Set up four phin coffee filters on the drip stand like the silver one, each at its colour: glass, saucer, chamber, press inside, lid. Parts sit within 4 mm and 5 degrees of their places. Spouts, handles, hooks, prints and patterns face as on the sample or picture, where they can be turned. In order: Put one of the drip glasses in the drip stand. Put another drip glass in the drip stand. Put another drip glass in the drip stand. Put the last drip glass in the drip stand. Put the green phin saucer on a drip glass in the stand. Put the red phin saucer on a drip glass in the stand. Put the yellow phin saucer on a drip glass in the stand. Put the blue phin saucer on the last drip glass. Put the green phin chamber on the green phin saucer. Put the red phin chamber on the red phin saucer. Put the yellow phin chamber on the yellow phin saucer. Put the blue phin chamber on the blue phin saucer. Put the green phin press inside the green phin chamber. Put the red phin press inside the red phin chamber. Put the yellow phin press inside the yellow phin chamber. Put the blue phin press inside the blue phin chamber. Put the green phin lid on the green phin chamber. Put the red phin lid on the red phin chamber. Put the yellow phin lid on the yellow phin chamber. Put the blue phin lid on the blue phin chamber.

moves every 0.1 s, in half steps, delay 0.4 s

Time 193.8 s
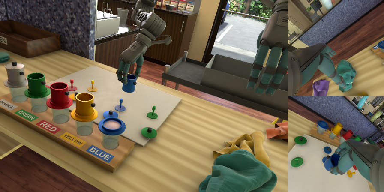C529 R503583426500600501433500426044t515516624i524575626m507575625r490542557e507539535 L571535351500600500544500590096t515512623i521394624m504394625r487393622e670488400

R487480395498484501500e492480404
R487482395498484501500
R488484394500486500500e485460402
R488486394500486500500e469444401
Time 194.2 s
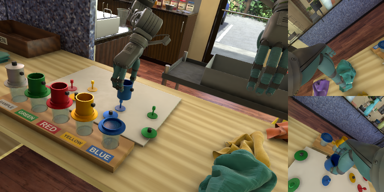C529 R500579403500600501443501418044t515516624i524575626m507575625r489543556e504538514 L571535351500600500544500590096t515512623i521394624m504394625r487393622e670488400

R485490402498488501500e475440409
R484500419498492501500e496450423
R493508446500494500500
R498514475
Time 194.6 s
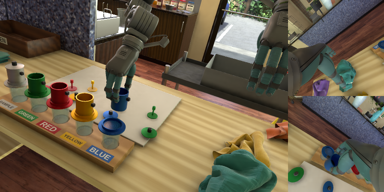C529 R497576379500600501453501412044t515516624i524575626m507575625r489543556e500529492 L571535351500600500544500590096t515512623i521394624m504394625r487393622e670488400

R499512496
hold
hold
R500500500
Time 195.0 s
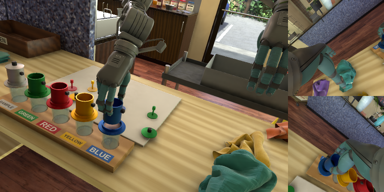C529 R495576367500600501457501410044t515516624i524575626m507575625r489543556e501521480 L571535351500600500544500590096t515512623i521394624m504394625r487393622e670488400

hold
hold
hold
R503504501
R506510504
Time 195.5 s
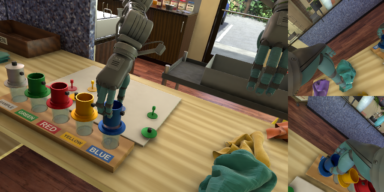C529 R495577367500600501457500410044t515516624i524575626m507575625r489543556e501521480 L571535351500600500544500590096t515512623i521394624m504394625r487393622e670488400

R506512504
R501512502
R500512500
R500510500
R500506500
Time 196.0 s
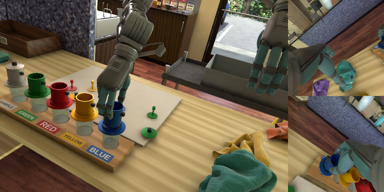C529 R496579368500600500457500410044t515516624i524575626m507575625r489543556e501522480 L571535352500600500544500590096t515512623i521394624m504394625r487393622e670488400

R500504500
hold
hold
hold
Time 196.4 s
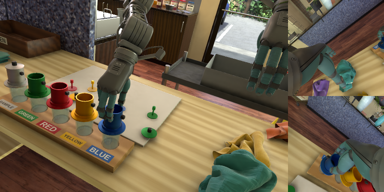C529 R496581368500600501457500410044t515516624i524575626m507575625r489543556e502522480 L571535351500600500544500590096t515512623i521394624m504394625r487393622e670488400

Rt500508499i500496500m500496499
Rt499500500i500499500m500499500
Rt500498500i500502500m500502500
Rt500496500i500504500m500504500
Rt500493500i500509500m500509500r500499502
Rr501498506
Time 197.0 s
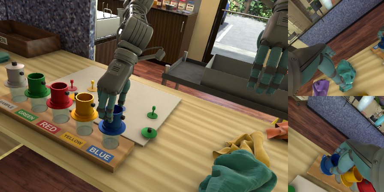C529 R496581368500600500457500410045t515515625i524576626m507576626r489543556e502522480 L571535351500600500544500590096t515512623i521394624m504394625r487393622e670488400

Rt500497500r501497507
Ri500501500m500501500r501498506
R500490500t500501500r500500504
R500474500r500500503
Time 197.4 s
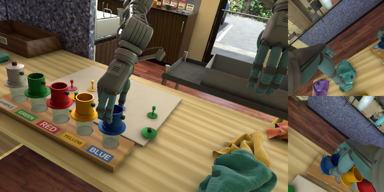C529 R496581368500600501457500410059t515509625i524583626m507583626r490542558e502522480 L571535351500600500544500590096t515512623i521394624m504394625r487393622e670488400

R504452507
R513432519500498500500
R528442541
R546474565500496500500
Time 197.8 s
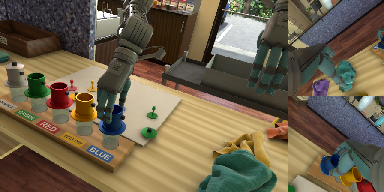C529 R496579368500600500457500410060t515509625i524584626m507585626r490540565e501522481 L571535351500600500544500590096t515512623i521394624m504394625r487393622e670488400

R558508580500494500500e490536571
R557528582500494500500
R553538579502494499500
R555546577502494499500
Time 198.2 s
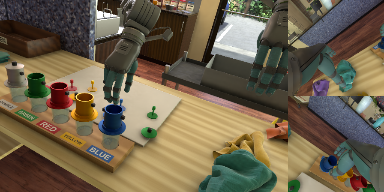C529 R502568376500600500459500409060t515509625i524584626m507584626r490540566e498526489 L571535351500600500544500590096t515512623i521394624m504394625r487393622e670488400

R554550575501494497500
R552554574499494498500
R548556570500494500500
R548562569500494500500e507512554
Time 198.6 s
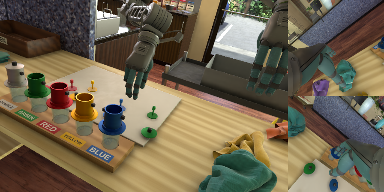C529 R514575393499600500463500407060t515509625i524584626m507584626r490540566e498533504 L571535351500600500544500590096t515512623i521394624m504394625r487393622e670488400

R542560558500496500500
R532558546502496499500
R522544529
R508528512
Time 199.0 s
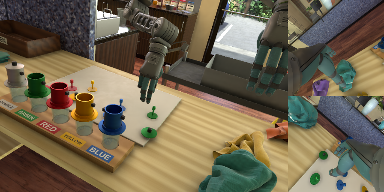C529 R525588409500600500467500406060t515509625i524584626m507584626r490540566e500537518 L571535351500600500544500590096t515512623i521394624m504394625r487393622e670488400

R501514502
hold
hold
hold
